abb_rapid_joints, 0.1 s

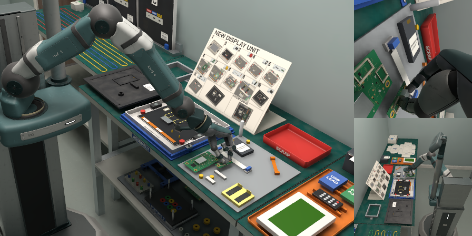R joints -49 47 98 -14 -50, 511 489 38, 58 -4 -81, 6 100 0, 3, tips 15 33 123, 16 58 125, 6 44 70. Torso joints 575. Base. Camera 1272 -374 900, -65 54 -53, 62 78 4
MoveAbsJ [-48.7,46.8,97.8,-14.3,-50.1], vmax, fine, tool0;
g_MoveTo 3.0;
Set_thumb [15.0,32.7,123.4];
Set_index [16.2,57.8,124.6];
Set_middle [6.3,43.8,69.7];
Set_torso [574.7];
Set_base [0.0,0.0,0.0];

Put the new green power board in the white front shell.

MoveAbsJ [-47.1,48.6,91.4,-9.7,-50.2], vmax, fine, tool0;
g_MoveTo 0.0;
Set_thumb [15.5,34.6,122.9];
Set_index [16.7,56.1,124.2];
Set_middle [6.3,43.7,68.5];
Set_base [-0.2,0.0,0.0];
